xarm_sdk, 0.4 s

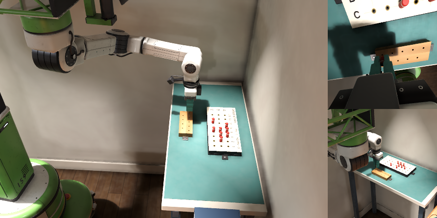R 730 308 883, 0 0 -100, 14 -99 0, 11. Base. Camera 861 -804 1778, -17 76 -63, 98 21 -1
arm.set_servo_cartesian([730.1, 307.8, 882.9, 179.9, -0.1, 7.9])
arm.set_gripper_position(96)
base.move(0.0, 0.0, 0.0)

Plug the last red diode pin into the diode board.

arm.set_servo_cartesian([765.9, 264.3, 914.9, 179.9, 0.0, 7.9])
arm.set_gripper_position(0)
